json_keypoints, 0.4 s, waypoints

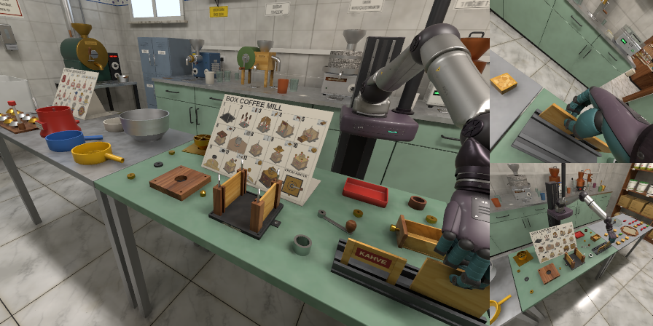R 805 88 104, 0 0 -100, 99 -16 0, 1, tips 15 38 124, 24 55 125, 6 55 125, -9 40 60, -19 37 57. Base. Camera 1167 -172 419, -84 -30 -45, -35 93 4
{"arm": {"points": [805.2, 88.0, 223.6, 794.5, 89.6, 103.6, 815.5, 86.2, 103.6], "thumb": [15.2, 38.5, 123.8], "index": [23.8, 54.8, 124.8], "middle": [6.1, 54.7, 125.1], "ring": [-9.5, 40.3, 60.2], "little": [-19.4, 36.6, 57.0]}, "base": [0.0, 0.0, 0.000]}

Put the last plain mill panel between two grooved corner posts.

{"arm": {"points": [789.6, 83.5, 253.4, 779.5, 85.0, 133.5, 799.2, 81.8, 133.4], "thumb": [16.3, 50.7, 119.4], "index": [22.6, 49.1, 122.6], "middle": [5.6, 48.0, 121.8], "ring": [-9.6, 40.5, 59.7], "little": [-18.7, 36.9, 56.8]}}
